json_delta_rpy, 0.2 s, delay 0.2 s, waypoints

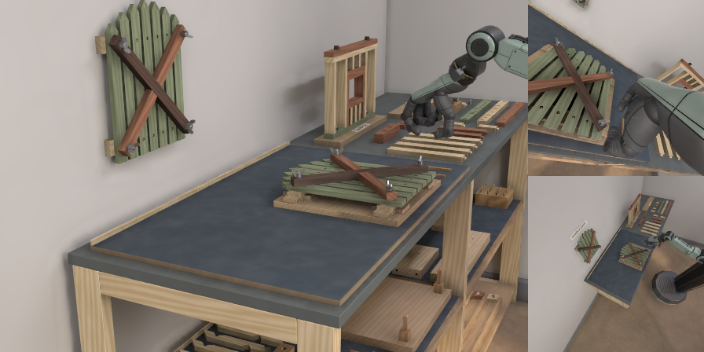R 487 -236 144, 0 -1 -100, 77 -63 0, 22, tips 22 28 129, 23 85 131, 8 53 90, -13 49 80. Base. Camera 726 1496 580, 9 -95 -29, -100 -8 -2

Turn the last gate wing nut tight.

{"arm": {"position": {"x": -20.8, "y": 12.2, "z": 40.4}, "rotation": {"roll": 0.7, "pitch": 0.1, "yaw": 9.2}, "grip": 0.38, "thumb": {"thumb_x": -2.3, "thumb_y": -16.0, "thumb_z": 18.5}, "index": {"index_x": -2.6, "index_y": 15.5, "index_z": 18.6}, "middle": {"middle_x": 0.0, "middle_y": 0.0, "middle_z": 0.1}, "ring": {"ring_x": 0.0, "ring_y": 0.0, "ring_z": 0.1}}}
